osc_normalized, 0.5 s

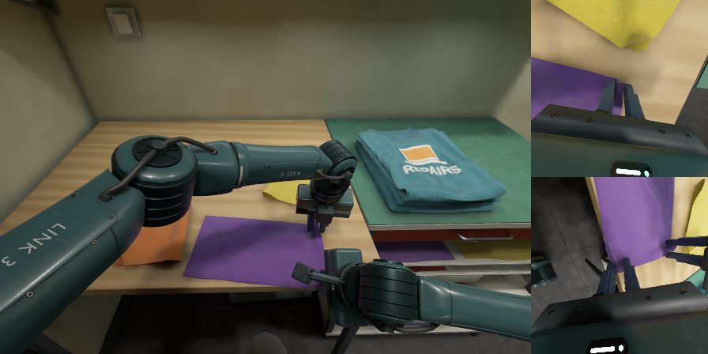R 373 -111 815, 51 17 -84, 86 0 52, 15. L 511 -120 814, 11 1 -99, -9 -100 -3, 18. Base. Head 0 40. Camera 114 0 1299, 77 0 -64, 0 -100 0

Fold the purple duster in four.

[-0.022, 0.000, -0.011, 0.001, -0.006, -0.001, 0.85, 0.001, 0.018, 0.001, 0.008, -0.003, -0.006, 0.82, 0.000, 0.000, 0.000, 0.000, 0.000]
